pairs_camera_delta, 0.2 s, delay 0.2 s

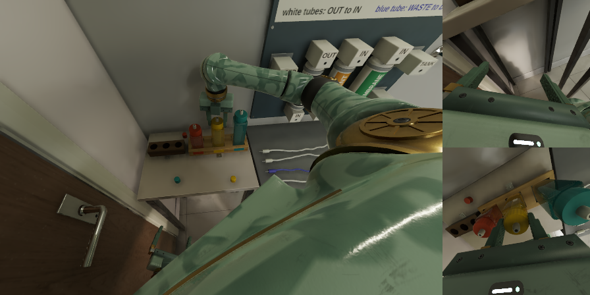R -15 -97 626, 0 59 81, 99 8 -6, 47. L -177 337 622, 5 -51 86, 86 46 23, 110. Base. Head -39 54. Camera 1427, 0 -59 -81

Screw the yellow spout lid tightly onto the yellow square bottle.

R: position x=+1 y=+1 z=+2 rotation rx=+0.2 ry=+30.9 rz=+40.7 grip=-10 | L: position x=+0 y=+0 z=+0 | base forward=+0 left=+0 turn_left=+0.0
